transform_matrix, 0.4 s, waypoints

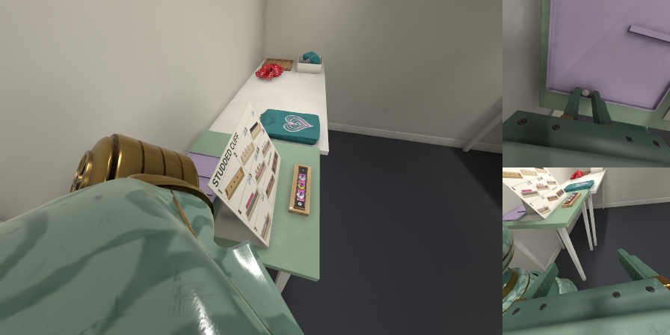R 276 -215 70, 42 81 -42, 89 -45 3, 110. L 12 524 31, 0 1 -100, 70 -71 -1, 22. Base. Head 60 45. Camera 109 71 569, 35 62 -70, 87 -50 0
right matrix: 0.163 0.894 0.417 0.276 0.389 -0.447 0.806 -0.215 0.907 0.031 -0.421 0.070; gripper: 0.110
left matrix: 0.711 0.703 0.000 0.012 0.703 -0.711 0.010 0.524 0.007 -0.007 -1.000 0.031; gripper: 0.022
base: 0.000 0.000 0.000
head: 1.048 0.779

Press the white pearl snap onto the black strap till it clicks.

left matrix: 0.711 0.703 0.000 0.013 0.703 -0.711 0.010 0.525 0.007 -0.007 -1.000 0.012
